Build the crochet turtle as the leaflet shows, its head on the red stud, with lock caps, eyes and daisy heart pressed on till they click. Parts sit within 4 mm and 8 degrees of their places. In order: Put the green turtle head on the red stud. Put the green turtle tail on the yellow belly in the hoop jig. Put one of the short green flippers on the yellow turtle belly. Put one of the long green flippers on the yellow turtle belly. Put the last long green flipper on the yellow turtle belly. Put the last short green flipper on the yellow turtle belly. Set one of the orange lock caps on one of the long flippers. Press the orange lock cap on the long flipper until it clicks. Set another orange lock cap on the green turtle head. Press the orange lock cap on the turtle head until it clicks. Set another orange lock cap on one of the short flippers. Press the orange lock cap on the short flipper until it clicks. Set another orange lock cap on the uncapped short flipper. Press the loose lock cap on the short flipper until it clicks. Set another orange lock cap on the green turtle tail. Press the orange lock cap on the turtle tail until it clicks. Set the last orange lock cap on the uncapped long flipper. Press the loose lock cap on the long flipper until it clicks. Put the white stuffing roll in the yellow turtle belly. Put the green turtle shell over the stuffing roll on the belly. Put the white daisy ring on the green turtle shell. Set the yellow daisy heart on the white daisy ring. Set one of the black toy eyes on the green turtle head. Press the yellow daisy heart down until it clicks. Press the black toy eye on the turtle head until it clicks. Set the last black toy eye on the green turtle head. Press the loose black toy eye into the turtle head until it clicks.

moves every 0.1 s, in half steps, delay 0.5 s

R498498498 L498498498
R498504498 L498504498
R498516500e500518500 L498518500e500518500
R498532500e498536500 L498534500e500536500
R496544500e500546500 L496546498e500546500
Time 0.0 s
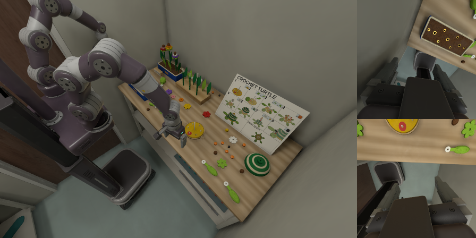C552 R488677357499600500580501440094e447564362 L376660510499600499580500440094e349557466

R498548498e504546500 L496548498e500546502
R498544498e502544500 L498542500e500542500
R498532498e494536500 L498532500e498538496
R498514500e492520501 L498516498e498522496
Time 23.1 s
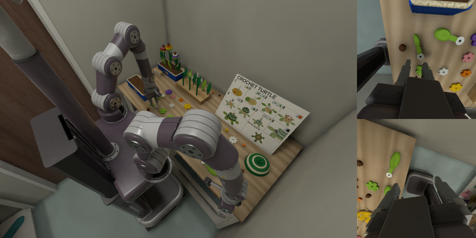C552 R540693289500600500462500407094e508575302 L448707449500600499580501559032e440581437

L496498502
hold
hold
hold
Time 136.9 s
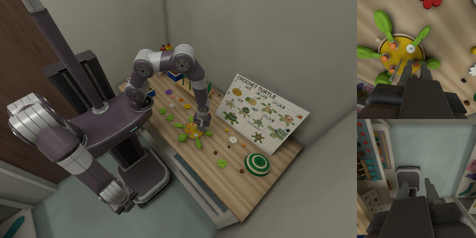C552 R441693288500600500436500423044e409579315 L527712396500600501594500466025e502589399

hold
hold
L498502500
L498508500
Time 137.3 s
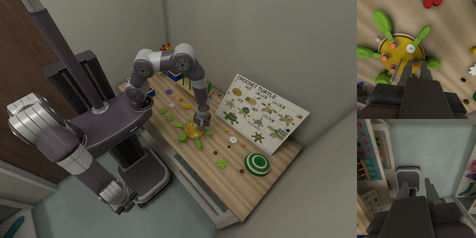C552 R441693288500600500436500423044e409579315 L526712396500600500594500466015e502589399

L498512500
L498514500
L496518500
L496522500
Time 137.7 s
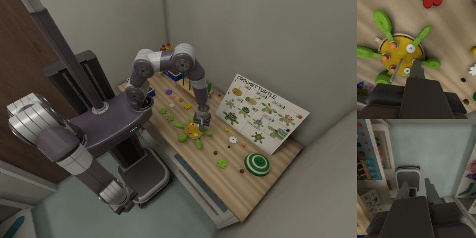C552 R441693288500600500436500423044e409579315 L527713396500600500594500466000e502589399

L496524500
hold
hold
L496510500
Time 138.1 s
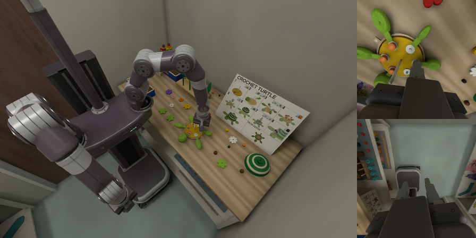C552 R440693288500600500436500423044e409579315 L527714396501600500594499466000e503590399

L498494500
L509480493
L525470486500504498500
L546474478502512496500
L568482470503520494500
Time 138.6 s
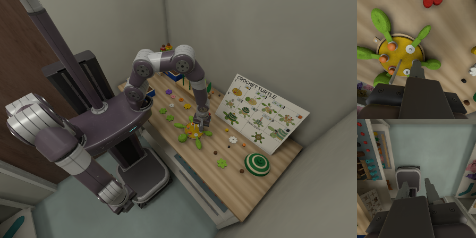C552 R440693288500600500436500423044e409579315 L527714396501600500594499466000e503591399

L585488463507530491500
L591494460507536489528
L593496458509540487500
L593496458511542485500
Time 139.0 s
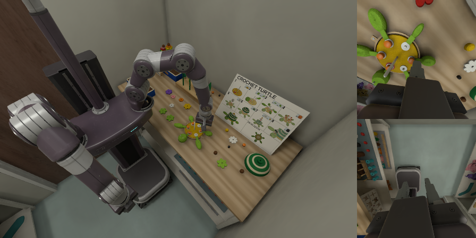C552 R441693288500600500436500423044e409579315 L531710394501600500593499464000e502588399

L593496460511544485500
L593498460511542487500
L589500461513538489500
L581502465511534491500
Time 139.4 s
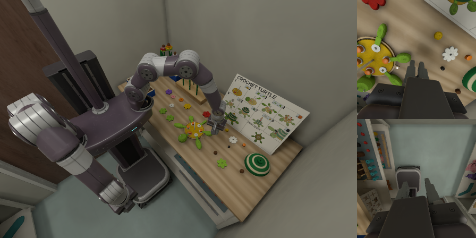C552 R441693288500600500436500423044e409579315 L550708386507600504582496443026e506592393

L568500470509526491500
L554500475507518493500
L539498483504512496500
L527498488502508496500
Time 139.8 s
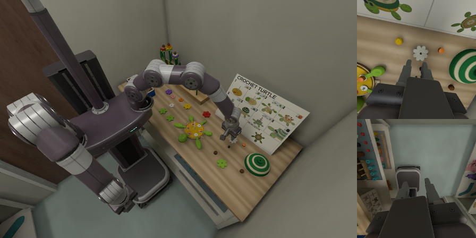C552 R441693288500600500436500423044e409579315 L573709377519598509558497418028e513605386

L515498493502506496500
L506498498
hold
hold
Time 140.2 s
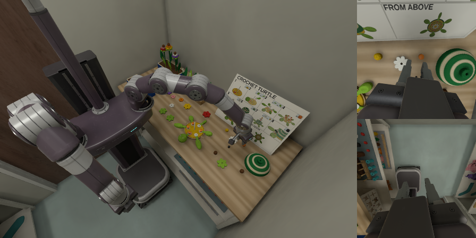C552 R441693288500600500436500423044e409579315 L586709371523597512545500411028e517615383

hold
hold
hold
L500508502
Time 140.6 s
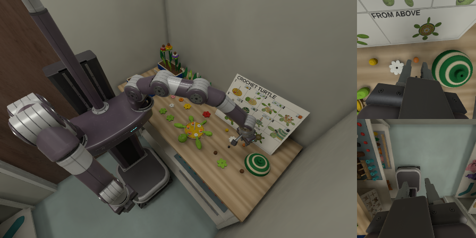C552 R441693288500600500436500423044e409579315 L588710370525596512542500409028e517617382

L504520504
L506530503
L508532503
L504528504
L502520504
L502510502
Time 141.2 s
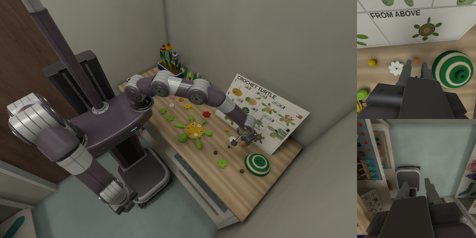C552 R441693288500600500436500423044e409579315 L589711371525596512542500409028e517618382

L500506502
hold
L498500500
L498500500500500500472
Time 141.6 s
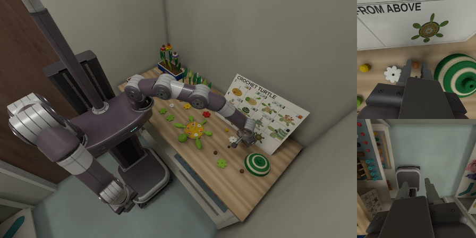C552 R441693288500600500436500423044e409579315 L590718371525596512542500409028e519627383

L496498500
hold
hold
hold
